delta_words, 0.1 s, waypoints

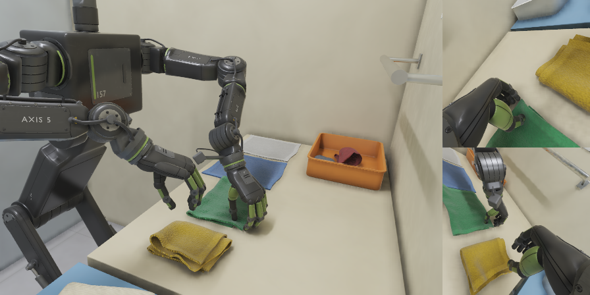R -66 335 586, 17 98 3, 97 -18 19, 24, tips 15 27 124, 21 66 125, 4 67 125, -12 67 122, -27 69 110. L 77 457 712, -4 100 4, -70 -6 71, 31, tips 14 -24 124, 21 -69 126, 4 -69 125, -12 -69 122, -27 -72 109. Base. Camera 1293, 2 34 94, 100 -5 0

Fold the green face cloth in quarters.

R right 1 down 1 tipaway 0 open 1t500500500m500501500r500500500l500500500 L down 2 away 2 cw 1 close 1t500499500i500501500m500501500r500500500l500501500 B500501500
